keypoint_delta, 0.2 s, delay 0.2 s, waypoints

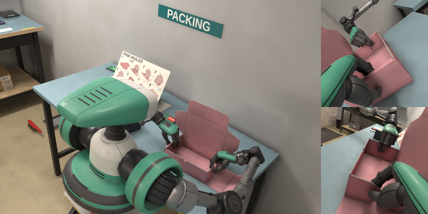R 316 1010 1045, -41 91 -6, -68 -26 69, 0, tips 17 44 123, 22 55 126, 8 55 127, -10 44 56, -22 42 50. L 125 1010 1206, 27 95 -18, -74 32 59, 8, tips 16 -36 123, 23 -58 124, 6 -58 124, -10 -44 57, -22 -42 50. Base. Camera 1911, 3 54 84, 100 -6 0

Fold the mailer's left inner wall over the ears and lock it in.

R500512502499498494499498494t503530484i498481491m496482489r500500500l501500501 L525516486456504523446518532t500490497i500504498m500503499r500501500l500500500 B500500499
